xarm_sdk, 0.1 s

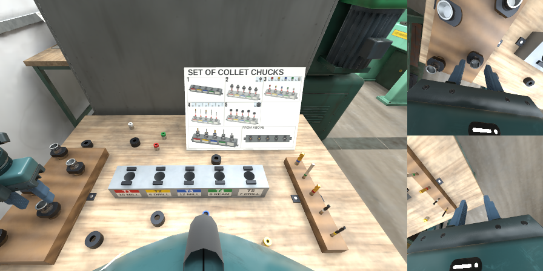R 281 -479 168, 0 -1 -100, -25 -97 1, 39. L 298 397 115, 0 0 -100, 26 -97 0, 44. Base. Head 0 44. Camera 111 0 507, 72 0 -69, 0 -100 0
right.set_servo_cartesian([280.6, -478.7, 168.3, 179.7, 0.0, -14.2])
right.set_gripper_position(298)
left.set_servo_cartesian([297.5, 397.5, 114.9, 179.9, 0.2, 15.1])
left.set_gripper_position(342)
base.move(0.0, 0.0, 0.0)
head.move(0.0, 44.0)

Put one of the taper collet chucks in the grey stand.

right.set_servo_cartesian([280.7, -478.6, 168.5, 179.7, 0.0, -14.2])
left.set_servo_cartesian([296.2, 397.4, 96.5, 179.9, 0.3, 15.1])
base.move(-0.2, 0.1, 0.0)
